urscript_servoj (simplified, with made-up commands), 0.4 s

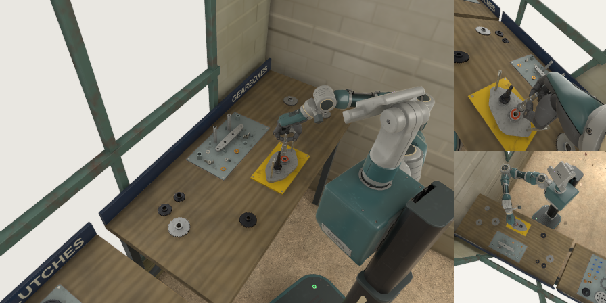R joints 73 67 -73 122 86 -54 13, 459 -111 130, -8 16 -98, 72 69 5, 2, tips 17 34 106, 18 57 108, 7 45 63, -10 43 56, -22 42 51. Torso joints 647. Base. Camera -183 626 1091, 55 -40 -73, -59 -81 0
servoj([1.2747, 1.1639, -1.2683, 2.1377, 1.5058, -0.9424, 0.2343])
rq_move(251)
set_thumb([0.017, 0.034, 0.106])
set_index([0.018, 0.057, 0.108])
set_middle([0.007, 0.045, 0.063])
set_ring([-0.010, 0.043, 0.056])
set_little([-0.022, 0.042, 0.051])
set_torso([0.647])
set_base([0.000, 0.000, 0.0000])

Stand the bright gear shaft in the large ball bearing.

servoj([1.2490, 1.1946, -1.2736, 2.1511, 1.5085, -0.9206, 0.2105])
rq_move(254)
set_thumb([0.017, 0.039, 0.103])
set_index([0.020, 0.050, 0.105])
set_little([-0.021, 0.042, 0.052])
set_base([0.000, 0.000, 0.0003])
